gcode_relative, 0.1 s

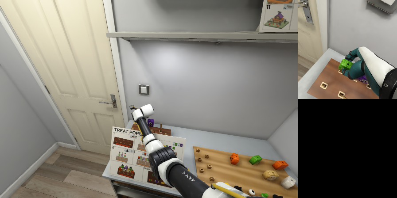R 691 -234 140, 14 25 -96, 85 -52 -1, 23, tips 16 27 124, 24 64 125, 7 65 125, -10 43 56, -22 42 51. Base. Head -23 33. Camera 75 -39 759, 77 -33 -55, -40 -92 0

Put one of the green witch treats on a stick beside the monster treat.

G91 G1 X0.0 Y0.0 Z0.0 A0.0 B0.0 C0.0 S7.7
